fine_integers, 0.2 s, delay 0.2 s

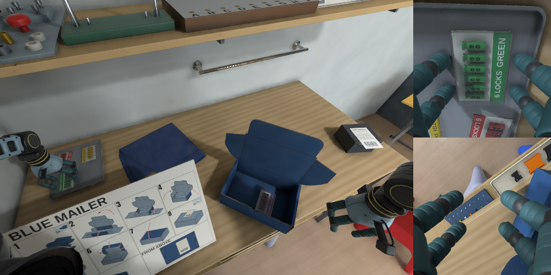R 360 -301 976, 0 0 -100, 1 100 0, 35, tips 19 -25 131, 19 25 131, -19 26 131, -19 -25 131. L 338 642 848, 1 0 -100, -63 78 0, 60, tips 19 38 131, 19 -38 131, -19 -38 131, -19 38 131. Base. Camera 128 19 1497, 64 15 -75, 24 -97 0
35959,-30119,97594,137,31385,15,3463,1871,-2541,13141,1857,2543,13115,-1857,2556,13077,-1857,-2529,13110,33850,64219,84825,-10424,29582,-24,6013,1870,3798,13084,1857,-3835,13104,-1857,-3758,13086,-1857,3791,13109,0,0,0

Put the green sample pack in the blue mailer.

35980,-30099,97582,136,31387,11,3409,1878,-2462,13080,1857,2508,13082,-1857,2588,13083,-1857,-2560,13117,33848,64202,84742,-10417,29588,-31,4341,1870,2814,13082,1857,-2824,13100,-1857,-3258,13086,-1857,2813,13107,2,-3,-1
